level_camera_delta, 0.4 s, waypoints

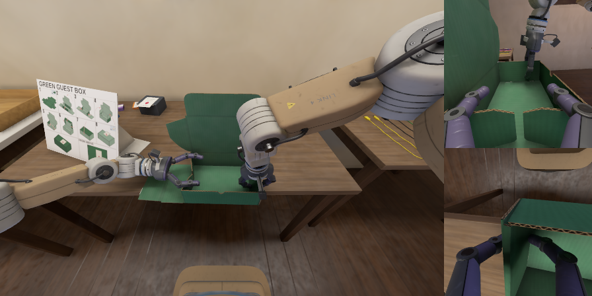R 120 448 279, 18 97 17, -98 18 2, 27, tips 0 -20 144, 0 23 146. L -83 404 313, 100 5 -1, -1 0 -100, 91, tips 0 54 146, 0 -54 147. Base. Head 0 44. Camera 485, 0 70 72, 100 0 0

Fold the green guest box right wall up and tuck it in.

R501500501500500501481t500504500i500491499 L500506499500500499501t500501500i500500500
